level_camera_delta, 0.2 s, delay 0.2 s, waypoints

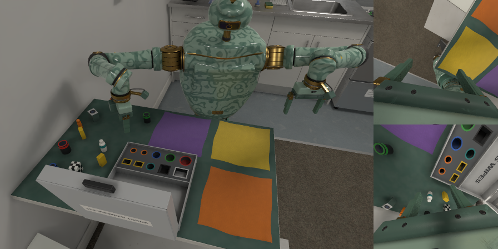R -237 632 671, -8 100 -3, 43 1 -90, 70. L 462 590 713, 0 100 0, -100 0 -4, 110. Base. Camera 798, 1 69 73, 100 -1 0

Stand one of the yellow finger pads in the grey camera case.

R480520480500528497483 L500500500500500500500 B500500501
